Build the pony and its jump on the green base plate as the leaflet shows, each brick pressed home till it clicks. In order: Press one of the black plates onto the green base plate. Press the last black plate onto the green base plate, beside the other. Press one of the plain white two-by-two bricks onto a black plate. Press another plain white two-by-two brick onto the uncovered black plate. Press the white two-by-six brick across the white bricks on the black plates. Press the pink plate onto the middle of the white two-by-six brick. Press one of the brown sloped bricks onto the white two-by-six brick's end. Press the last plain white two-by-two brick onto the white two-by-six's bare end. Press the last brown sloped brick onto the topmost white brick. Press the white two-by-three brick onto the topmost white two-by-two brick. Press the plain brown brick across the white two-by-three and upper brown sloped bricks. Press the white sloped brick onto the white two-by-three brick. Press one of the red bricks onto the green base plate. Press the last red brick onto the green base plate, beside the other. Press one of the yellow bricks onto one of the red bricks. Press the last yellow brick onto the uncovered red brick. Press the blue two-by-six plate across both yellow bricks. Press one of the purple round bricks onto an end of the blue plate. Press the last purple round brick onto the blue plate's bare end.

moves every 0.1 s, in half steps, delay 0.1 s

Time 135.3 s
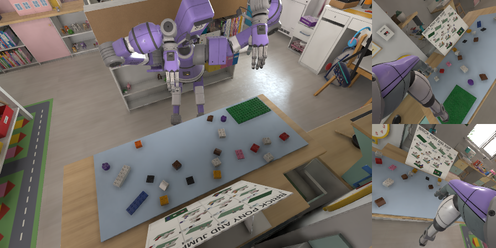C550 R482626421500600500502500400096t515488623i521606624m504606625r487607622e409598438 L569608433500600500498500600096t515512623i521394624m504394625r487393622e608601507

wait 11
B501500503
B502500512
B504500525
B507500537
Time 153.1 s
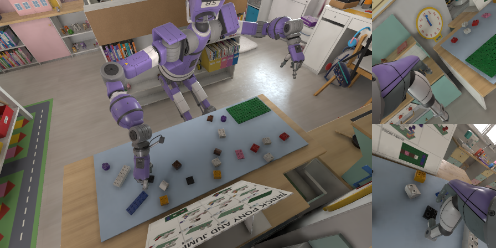C550 R451683325500600500493500400029t516517607i516578608m506544574r490540566e415607409 L637648467500600500472500596071t515512623i515396624m506456574r490459566e614628557

R502500500
hold
R500504500500502500500
R500510500
R500512502
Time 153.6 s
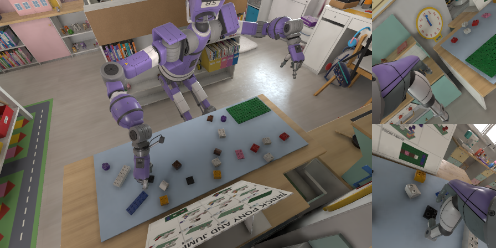C550 R451684325500600500493500400029t516517607i516578608m506544574r490540566e416607409 L637648467500600500472500596071t515512623i515396624m506456574r490459566e614628557

R500512502498500502500
R500512502
R500512500
R500510500
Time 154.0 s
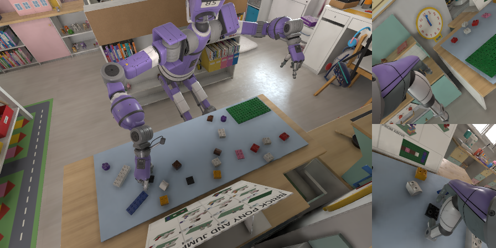C550 R451686325500600499493499400029t516517607i516578608m506544574r490540566e416608408 L637648467500600500472500596071t515512623i515396624m506456574r490459566e614628557

R500510500
R500512500
R500500500
hold
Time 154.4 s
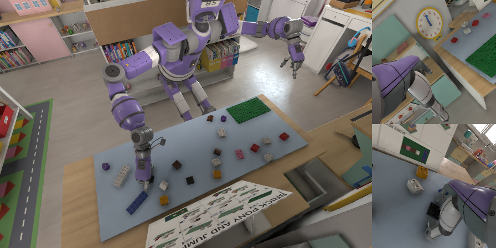C550 R451688325500600499492499400029t516517607i516578608m506544574r490540566e416608408 L637648467500600500472500596071t515512623i515396624m506456574r490459566e614628557

hold
hold
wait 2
R500494500
R500490500
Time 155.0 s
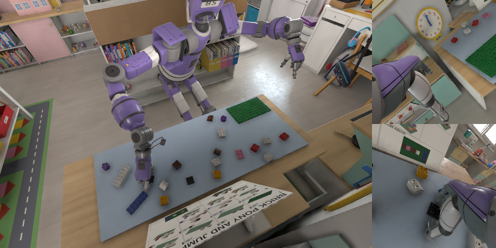C550 R451687325500600499492499400029t516517607i516577608m506544574r490540566e416608408 L637648467500600500472500596071t515512623i515396624m506456574r490459566e614628557

R500492500
hold
hold
hold
R498500500502502500500t500505500i500495500
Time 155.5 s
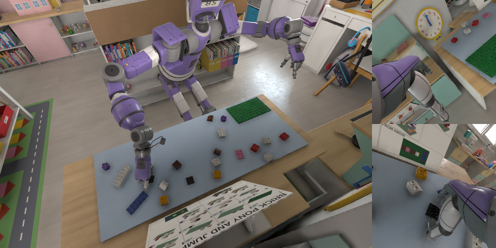C550 R451686325500600499492499400029t516517607i516577608m506544574r490540566e416608408 L637648467500600500472500596071t515512623i515396624m506456574r490459566e614628557

R496500497502502498500
Rt501504500i501495500
Rt501503500i501495500
Ri501495500
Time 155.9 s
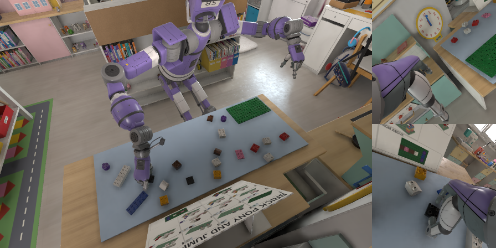C550 R451686325500600500492500400021t517522607i517571608m506544574r490540566e416608408 L637648467500600500472500596071t515512623i515396624m506456574r490459566e614628557

Ri500495500
Rt500503500i500495500
Rt500503500i500495500
Rt501504500i501495500
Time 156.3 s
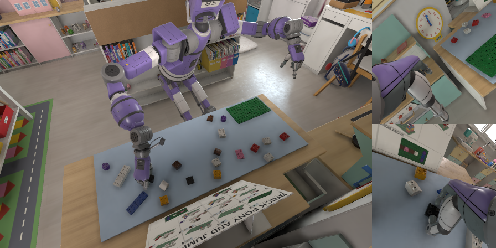C550 R451686325500600500492500400014t517525607i517565608m506544574r490540566e416608408 L637648467500600500472500596071t515512623i515396624m506456574r490459566e614628557

Rt501504500i501495500
Rt501504500i500500499
Rt500501499i500498499r500500499
Rt500503498i500496498m500500498r500500498
